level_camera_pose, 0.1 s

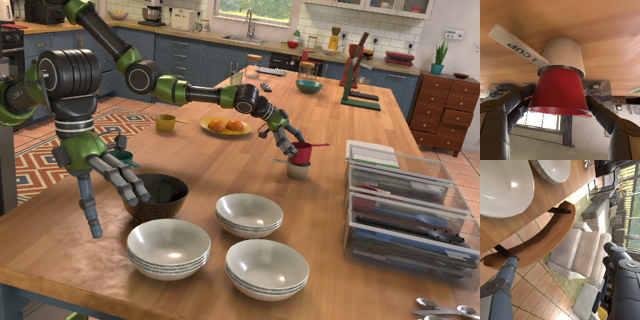R -158 360 614, 59 68 -44, 54 -74 -41, 126, tips 0 -75 146, 12 74 147, -12 74 147. L 251 456 1314, 67 60 -44, 55 -1 84, 71, tips 0 44 146, 12 -43 147, -12 -44 147. Camera 1471, 5 37 93, 99 -13 0
R461590403559568456554426459126t500500500i500500500m500500500 L563614578567560456555499584071t500500500i500500500m500500500

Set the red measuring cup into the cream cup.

L562615579566562457555499584056t500495500i500503500m500506500
